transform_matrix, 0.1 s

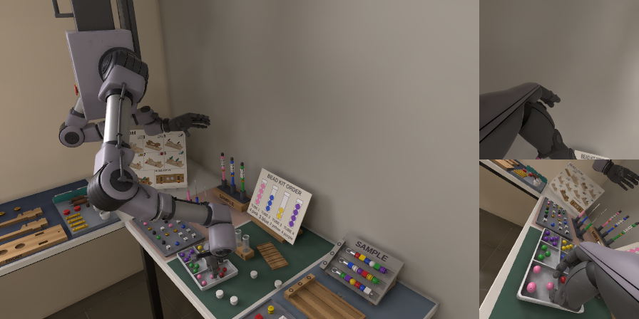R 182 -414 793, 0 0 -100, 16 99 0, 9, tips 15 29 124, 22 63 126, 5 43 74, -11 40 66, -27 38 60. L 344 107 1104, 40 -89 -22, -88 -30 -37, 96, tips 15 12 123, 26 -105 124, 5 -106 125, -16 -106 121, -40 -102 103. Base. Camera -98 -1221 1560, 39 82 -41, 90 -44 -3
right matrix: -0.987 0.162 0.003 0.182 0.162 0.987 0.003 -0.414 -0.002 0.003 -1.000 0.793; gripper: 0.009; thumb: 0.015 0.029 0.124; index: 0.022 0.063 0.126; middle: 0.005 0.043 0.074; ring: -0.011 0.040 0.066; little: -0.027 0.038 0.060
left matrix: -0.259 -0.879 0.400 0.344 -0.339 -0.305 -0.890 0.107 0.904 -0.366 -0.219 1.104; gripper: 0.096; thumb: 0.015 0.012 0.123; index: 0.026 -0.105 0.124; middle: 0.005 -0.106 0.125; ring: -0.016 -0.106 0.121; little: -0.040 -0.102 0.103
base: 0.000 0.000 0.000

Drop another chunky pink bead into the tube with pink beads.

right matrix: -0.987 0.161 0.002 0.182 0.161 0.987 0.002 -0.414 -0.002 0.002 -1.000 0.782
left matrix: -0.259 -0.879 0.400 0.344 -0.339 -0.305 -0.890 0.108 0.904 -0.366 -0.219 1.104
